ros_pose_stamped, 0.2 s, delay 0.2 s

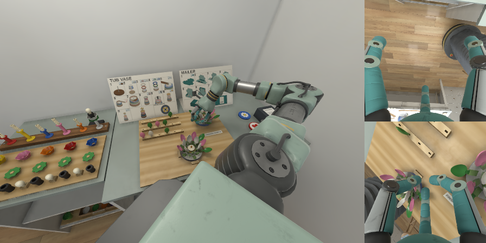R 333 -498 135, 28 39 -87, -40 -78 -48, 19, tips 0 -17 147, 15 9 147, -15 9 147. L 554 332 340, 0 0 -100, 0 -100 0, 142, tips 0 82 147, 71 -41 147, -71 -41 147. Base. Head -51 45. Camera 76 -65 612, 45 -55 -70, -77 -63 0
right_pose: {position: {x: 0.3326, y: -0.4985, z: 0.1351}, orientation: {x: -0.939, y: 0.237, z: -0.093, w: 0.233}}
right_gripper: {position: 0.0186}
right_thumb: {thumb_x: 0.0000, thumb_y: -0.0171, thumb_z: 0.1471}
right_index: {index_x: 0.0150, index_y: 0.0086, index_z: 0.1466}
right_middle: {middle_x: -0.0149, middle_y: 0.0089, middle_z: 0.1468}
left_pose: {position: {x: 0.5540, y: 0.3323, z: 0.3400}, orientation: {x: -1.000, y: 0.000, z: 0.001, w: 0.000}}
left_gripper: {position: 0.1421}
left_thumb: {thumb_x: 0.0000, thumb_y: 0.0820, thumb_z: 0.1466}
left_index: {index_x: 0.0711, index_y: -0.0410, index_z: 0.1465}
left_middle: {middle_x: -0.0711, middle_y: -0.0410, middle_z: 0.1465}
base: {forward: 0.0000, left: 0.0000, turn_left: 0.000}
head: {pan: -0.887, tilt: 0.777}

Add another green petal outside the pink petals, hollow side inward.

right_pose: {position: {x: 0.4692, y: -0.5090, z: 0.1289}, orientation: {x: -0.988, y: 0.119, z: -0.058, w: 0.073}}
right_gripper: {position: 0.0187}
right_thumb: {thumb_x: 0.0000, thumb_y: -0.0172, thumb_z: 0.1470}
right_index: {index_x: 0.0146, index_y: 0.0089, index_z: 0.1468}
right_middle: {middle_x: -0.0148, middle_y: 0.0088, middle_z: 0.1466}
left_pose: {position: {x: 0.5539, y: 0.3325, z: 0.3401}, orientation: {x: -1.000, y: -0.001, z: 0.000, w: -0.001}}
